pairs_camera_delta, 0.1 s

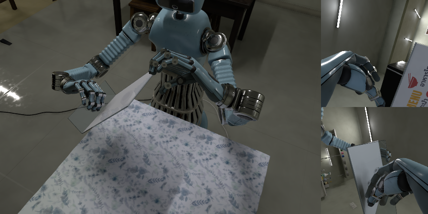R -232 1 908, 30 92 -24, 68 -39 -62, 0, tips 17 78 124, 25 89 126, 7 90 126, -11 92 122, -28 95 106. L -2 -71 666, -90 40 16, 43 84 33, 44, tips 16 -59 127, 25 -119 127, 6 -120 127, -11 -120 122, -28 -123 106. Camera 875, 5 -66 -75

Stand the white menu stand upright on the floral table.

R: position x=+0 y=-1 z=+0 rotation rx=-0.2 ry=+0.3 rz=-0.2 thumb thumb_x=+2 thumb_y=+16 thumb_z=-5 index index_x=-3 index_y=-10 index_z=-5 middle middle_x=-1 middle_y=-5 middle_z=-3 ring ring_x=+0 ring_y=-2 ring_z=-1 little little_x=+0 little_y=-3 little_z=+0 | L: position x=-20 y=+4 z=+28 rotation rx=-0.8 ry=-0.6 rz=-0.2 grip=-2 thumb thumb_x=+0 thumb_y=-2 thumb_z=+0 index index_x=+0 index_y=+1 index_z=+0 middle middle_x=+0 middle_y=+1 middle_z=+0 ring ring_x=+0 ring_y=+4 ring_z=+0 little little_x=+0 little_y=+4 little_z=+0
